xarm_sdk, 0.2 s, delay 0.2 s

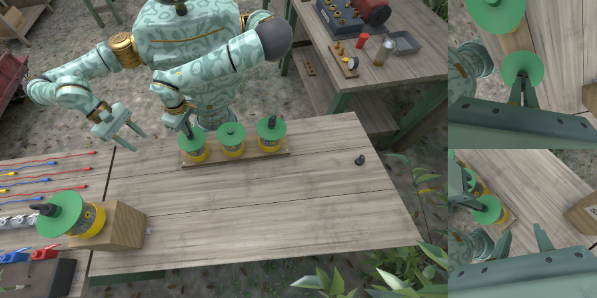R 432 -201 1059, 23 41 -88, 87 -50 0, 46. L 375 -50 1006, 0 0 -100, 85 -53 0, 6. Base. Camera 814 117 1581, -51 -7 -86, 8 99 -12
right.set_servo_cartesian([431.8, -200.8, 1058.8, -179.7, -28.0, 60.0])
right.set_gripper_position(353)
left.set_servo_cartesian([375.2, -50.0, 1006.0, 179.9, 0.1, 57.9])
left.set_gripper_position(50)
base.move(0.0, 0.0, 0.0)

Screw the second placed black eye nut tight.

right.set_servo_cartesian([432.0, -200.7, 1058.7, -179.7, -28.1, 59.9])
left.set_servo_cartesian([374.6, -50.2, 1005.6, 179.9, 0.1, 38.9])
left.set_gripper_position(30)
base.move(-0.1, -0.2, 0.0)
